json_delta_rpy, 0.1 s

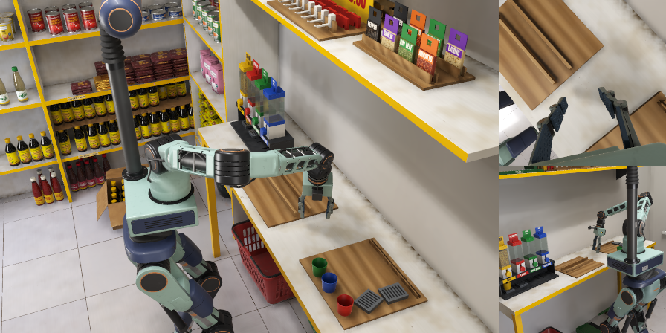R 500 -88 76, 7 23 -97, 95 -32 -1, 74. Base. Camera -9 -1430 1226, 17 81 -56, 97 -23 -3

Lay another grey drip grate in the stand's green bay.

{"arm": {"position": {"x": 5.9, "y": -20.1, "z": 0.6}, "rotation": {"roll": 1.8, "pitch": -1.2, "yaw": -3.4}}}
